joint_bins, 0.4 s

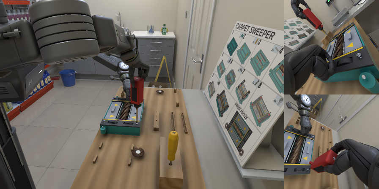R joints 112 33 -111 111 80 -45 41, 497 -12 263, 0 1 -100, 71 71 1, 35, tips 11 14 104, 20 62 105, 5 63 105, -9 36 47, -18 35 43. L joints 59 61 -86 84 143 -48 -94, 483 226 60, 6 -33 -94, -16 93 -33, 0, tips 14 -34 89, 16 -43 91, 6 -36 59, -9 -34 52, -18 -33 47. Torso joints 811. Base. Camera 397 -694 548, 16 88 -44, 99 -17 1

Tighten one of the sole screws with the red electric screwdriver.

128 128 128 128 128 128 128 59 129 128 128 128 128 128 128 127 127 128 128 128 128 128 128 128 128 128 128 128 128 128 1 128 128 128 128 128 128 128 128 128 128 128 128 128 128 128 128 128 128 128
